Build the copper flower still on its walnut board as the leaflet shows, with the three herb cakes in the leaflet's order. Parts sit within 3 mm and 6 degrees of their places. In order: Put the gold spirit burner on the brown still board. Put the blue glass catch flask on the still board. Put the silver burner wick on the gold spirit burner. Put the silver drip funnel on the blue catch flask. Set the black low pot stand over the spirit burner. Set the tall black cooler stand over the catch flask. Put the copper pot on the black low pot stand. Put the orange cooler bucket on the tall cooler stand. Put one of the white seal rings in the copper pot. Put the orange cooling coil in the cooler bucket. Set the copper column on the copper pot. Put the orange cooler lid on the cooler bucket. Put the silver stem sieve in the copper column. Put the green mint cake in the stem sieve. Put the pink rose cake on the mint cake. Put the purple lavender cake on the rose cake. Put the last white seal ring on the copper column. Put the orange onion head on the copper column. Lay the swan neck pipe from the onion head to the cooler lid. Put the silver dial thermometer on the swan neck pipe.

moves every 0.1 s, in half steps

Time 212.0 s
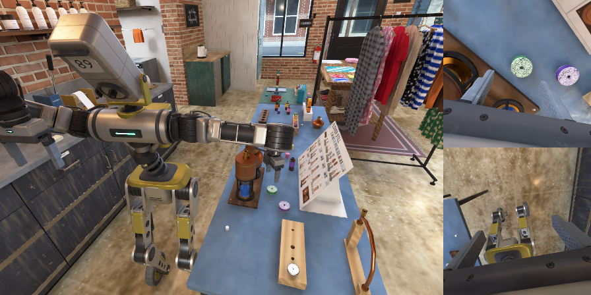C531 R369580374500600500402500517110e307539407 L552665454502600500525500403074e536576392

hold
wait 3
L501500503
hold
hold
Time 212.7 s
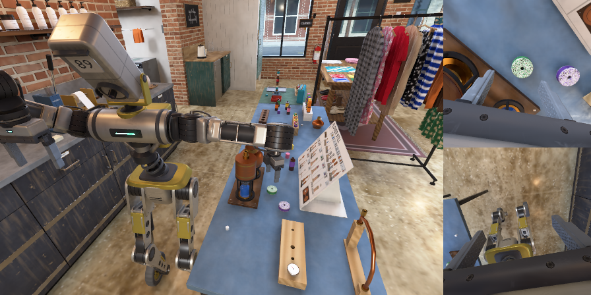C531 R369580374500600500402500517110e307539407 L552665454502600500525500403074e536576392

hold
L499508497
L500518493
L502530489
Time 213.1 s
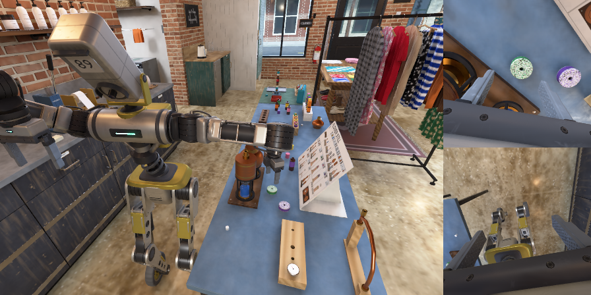C531 R369580374500600500402500517110e307539407 L552668453502600500525500403074e536576392

L502540489
L502548489
L501550491
L502544494
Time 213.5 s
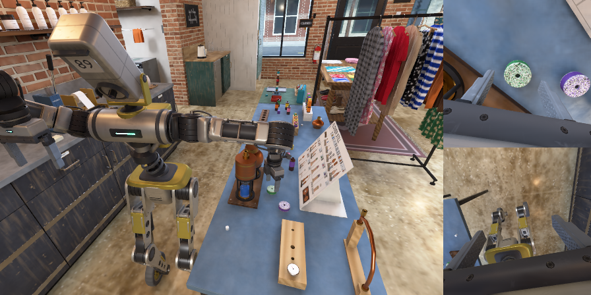C531 R369580374500600500402500517110e307539407 L553678451502600500525500403074e538577396

L501536498
L501526498
L500516500
hold
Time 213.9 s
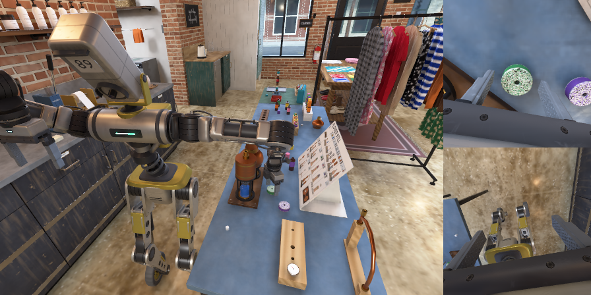C531 R369580374500600500402500517110e307539407 L553683451502600500525500403074e539579400

hold
L500500500502500501472
hold
L500500500500500500500
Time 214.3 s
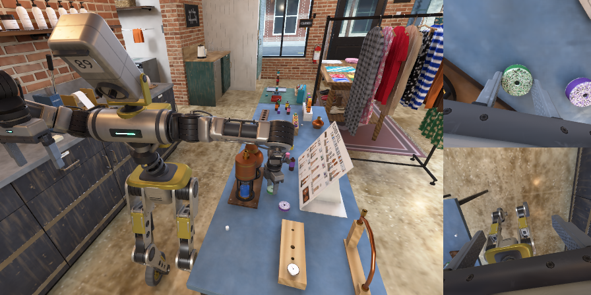C531 R369580374500600500402500517110e307539407 L553683451501600501525500403049e539579400

hold
hold
L500500500500500500496
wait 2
L500484500
L500466500
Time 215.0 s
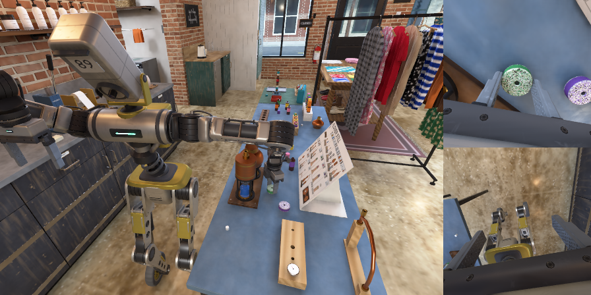C531 R369580374500600500402500517110e307539407 L553681451502600501525500403049e539578399

L498446499500498500500
L498428496500496500500
L495412490500490500500e474490448
L489402484499482502500e469490442
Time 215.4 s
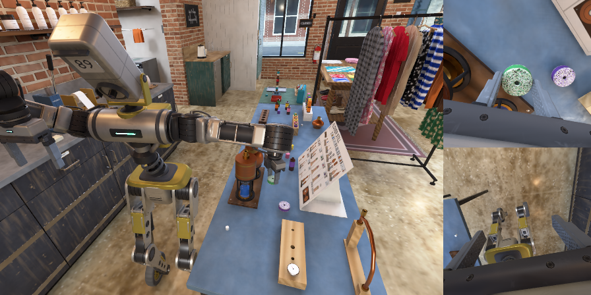C531 R369580374500600500402500517110e307539407 L552664450502600501531500405049e535576389

L484396480499476502500
L483396482500474500500
L480396487499472502500
L477396492499468502500
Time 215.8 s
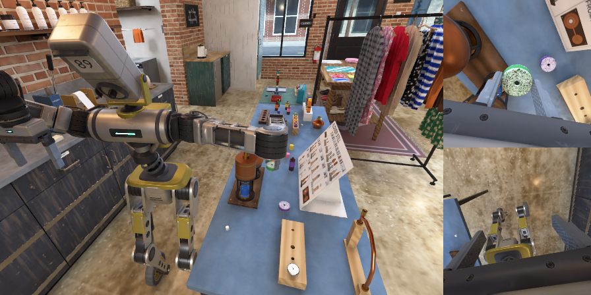C531 R369580373500600500402500517110e307539407 L548640446501600501550500413049e528573378

L474398500499464502500
L472400506499464502500
L469406518500464500500
L466414530500462500500
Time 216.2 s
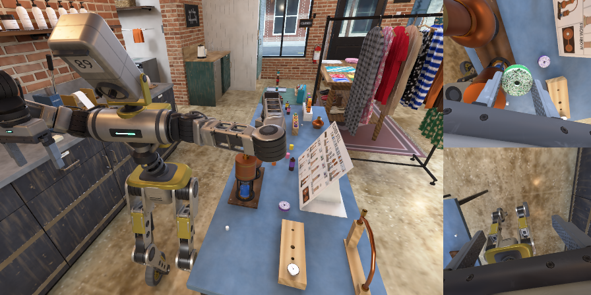C531 R369580373500600500402500517110e307539407 L542619449502600502571500430049e526572377

L462424547499462502500
L461438563499464502500e545500567
L460458581499466502500e551502587
L459476590499468502500
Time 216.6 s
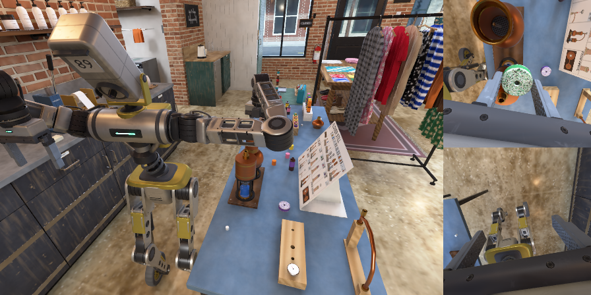C531 R369580373500600500402500517110e307539407 L533607463501600501588500452049e535572391

L467492584500476500500
L476504570500484500500
L483508549502492501500
L489508531502496501500
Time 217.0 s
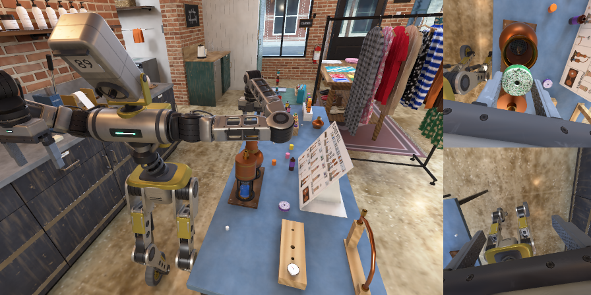C531 R369580374500600500402500517110e307539407 L528607477500600501592500461049e541576409

L495504516
L500502504
hold
hold
